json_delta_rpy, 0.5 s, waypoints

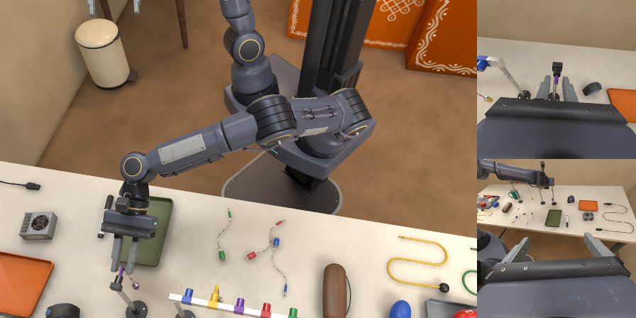R 358 -413 402, 55 67 -50, 77 -64 -1, 110. L 755 123 218, 70 51 -50, 58 -81 0, 24. Camera 783 521 1090, -39 -41 -83, -72 69 0

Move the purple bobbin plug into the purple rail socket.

{"right": {"position": {"x": 0.1, "y": -0.2, "z": -0.1}, "rotation": {"roll": -0.1, "pitch": -0.1, "yaw": 0.0}}, "left": {"position": {"x": -0.3, "y": 0.2, "z": 0.0}, "rotation": {"roll": -0.3, "pitch": -0.3, "yaw": 0.0}, "grip": 0.00}}
